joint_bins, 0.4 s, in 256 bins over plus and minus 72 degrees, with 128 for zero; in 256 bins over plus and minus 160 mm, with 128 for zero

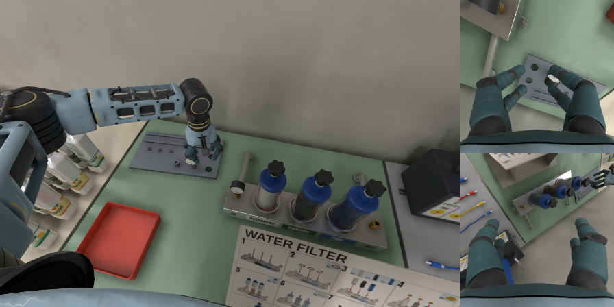R joints 35 106 -21 94 -47 96 115, 375 -436 1254, 12 47 -88, 34 81 48, 112, tips 19 -66 131, 19 66 131, -19 66 131, -19 -66 131. L joints 78 44 -94 93 80 -78 -11, 494 195 962, 0 0 -100, -47 88 0, 35, tips 19 26 131, 19 -26 131, -19 -26 131, -19 26 131. Torso joints 810. Base. Head 14 53. Camera 125 17 1501, 58 15 -80, 25 -97 0

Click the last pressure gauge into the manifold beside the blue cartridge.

128 128 128 128 128 128 128 255 128 128 128 128 128 128 128 128 128 128 128 128 126 130 130 124 128 128 151 81 128 128 128 128 128 128 128 128 128 128 128 128 128 128 128 128 128 128
